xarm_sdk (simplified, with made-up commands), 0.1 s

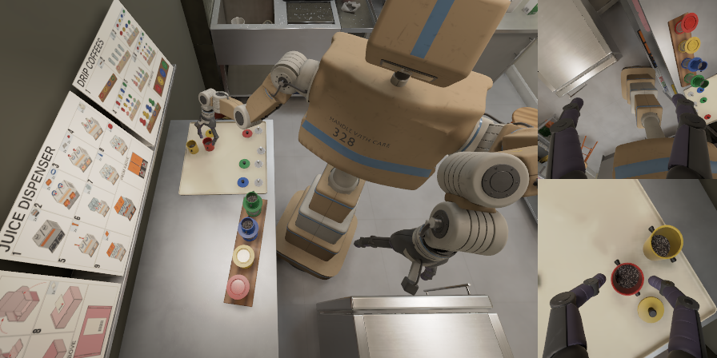R 56 -694 75, 34 -3 -94, -10 -99 0, 62, tips 0 -40 146, 0 39 147. L 383 143 559, 0 0 -100, 0 -100 0, 126, tips 0 75 146, 0 -74 147. Base. Camera 601 -48 1134, -41 -22 -89, -47 88 0
right.set_servo_cartesian([55.5, -694.1, 74.7, -179.9, -20.1, -5.9])
right.set_gripper_position(419)
right.move_thumb(0.0, -39.8, 146.3)
right.move_index(0.0, 38.9, 146.9)
left.set_servo_cartesian([383.3, 142.6, 558.9, -179.9, 0.2, 0.0])
left.set_gripper_position(850)
left.move_thumb(0.0, 74.6, 146.0)
left.move_index(0.0, -74.0, 146.6)
base.move(0.0, 0.0, 0.0)

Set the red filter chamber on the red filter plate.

right.set_servo_cartesian([55.1, -694.5, 63.8, -180.0, -20.1, -5.9])
right.set_gripper_position(422)
right.move_thumb(0.0, -40.7, 146.3)
right.move_index(0.0, 39.6, 146.9)
left.set_servo_cartesian([383.5, 142.8, 558.8, -180.0, 0.1, 0.0])
base.move(0.2, 0.1, 0.0)
